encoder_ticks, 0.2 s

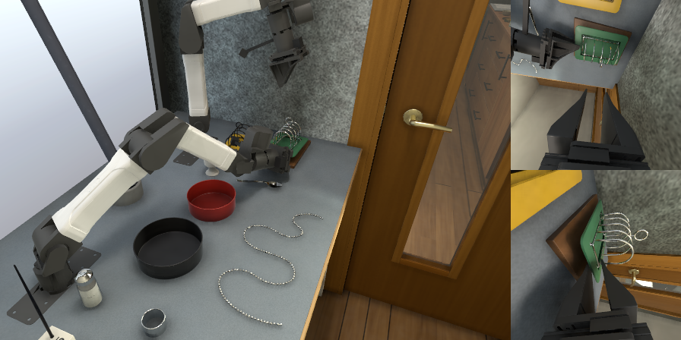R joints 60 58 75 -23 81 82, 339 330 823, 33 89 -32, 2 33 94, 18. L joints -24 -1 77 85 81 -25, 317 406 1022, 36 -1 -93, 3 100 0, 30. Camera 639 -622 1427, -30 77 -56, 93 37 1
2734,2704,2897,1784,2970,2977,18,1772,2033,2926,3019,2969,1767,30

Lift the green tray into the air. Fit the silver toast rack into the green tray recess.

2736,2704,2862,1875,2980,2956,18,1772,2033,2926,3019,2969,1767,29
